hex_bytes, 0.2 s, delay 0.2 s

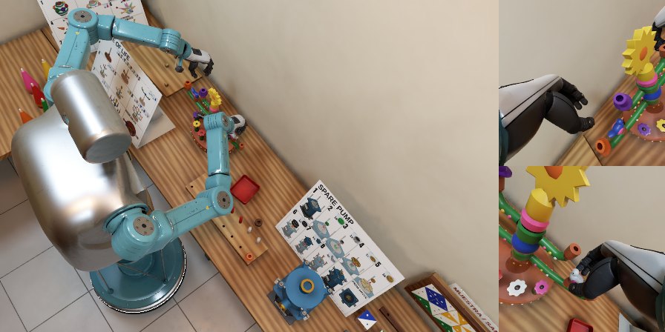R 70 1356 824, 0 100 0, 74 0 67, 28, tips 15 25 124, 21 68 125, 4 68 126. L -66 1269 1037, 1 100 -1, -91 0 -42, 29, tips 15 -25 124, 21 -69 126, 4 -69 125. Base. Camera 1532, 9 89 45, 100 -10 0

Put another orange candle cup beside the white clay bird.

7F47F2700800800800ADE8017E880A80182B800800818801800800800800800800B29800800800800800800800800800800800800
